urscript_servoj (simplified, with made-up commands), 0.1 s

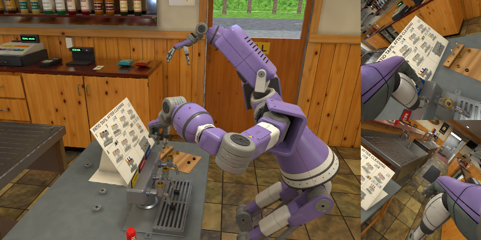R joints 17 116 36 74 119 -70 -6, 523 -453 424, 12 7 -99, 98 12 12, 96, tips 15 -12 123, 21 106 124, 4 106 125, -13 107 122. L joints 133 66 -87 115 95 -62 8, 503 184 234, 2 -1 -100, -74 68 -2, 11, tips 15 -29 125, 16 -65 126, 7 -44 74, -10 -40 66. Torso joints 356. Base. Camera 283 1213 789, 12 -91 -40, -99 -14 0
right: servoj([0.2952, 2.0184, 0.6211, 1.2966, 2.0706, -1.2270, -0.1071])
right: rq_move(0)
right: set_thumb([0.015, -0.012, 0.123])
right: set_index([0.021, 0.106, 0.124])
right: set_middle([0.004, 0.106, 0.125])
right: set_ring([-0.013, 0.107, 0.122])
left: servoj([2.3257, 1.1542, -1.5203, 2.0085, 1.6523, -1.0874, 0.1433])
left: rq_move(225)
left: set_thumb([0.015, -0.029, 0.125])
left: set_index([0.016, -0.065, 0.126])
left: set_middle([0.007, -0.044, 0.074])
left: set_ring([-0.010, -0.040, 0.066])
set_torso([0.356])
set_base([0.000, 0.000, 0.0000])

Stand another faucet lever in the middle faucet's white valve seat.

right: servoj([0.2952, 2.0181, 0.6218, 1.2952, 2.0719, -1.2277, -0.1080])
left: servoj([2.2829, 0.9843, -1.5308, 1.9433, 1.6678, -1.0332, 0.0709])
left: rq_move(226)
left: set_middle([0.006, -0.044, 0.073])
